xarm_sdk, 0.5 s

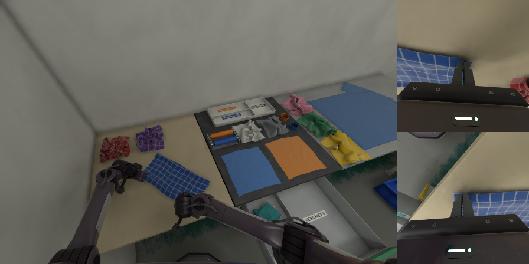R 373 35 826, 25 -7 -97, 40 92 3, 2. L 538 299 827, 32 -10 -94, 40 91 4, 2. Base. Head 0 49. Camera 134 2 1641, 66 0 -75, 0 -100 0
right.set_servo_cartesian([373.5, 35.3, 825.5, 178.0, 14.8, 156.0])
right.set_gripper_position(16)
left.set_servo_cartesian([538.0, 299.2, 826.9, 177.7, 19.6, 155.4])
left.set_gripper_position(16)
base.move(0.0, 0.0, 0.0)
head.move(0.1, 48.6)

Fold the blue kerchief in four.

right.set_servo_cartesian([371.2, 29.7, 824.8, 178.4, 14.8, 156.0])
right.set_gripper_position(263)
left.set_servo_cartesian([541.3, 303.6, 827.1, 177.3, 19.7, 155.5])
left.set_gripper_position(263)
base.move(-0.1, -0.1, 0.0)
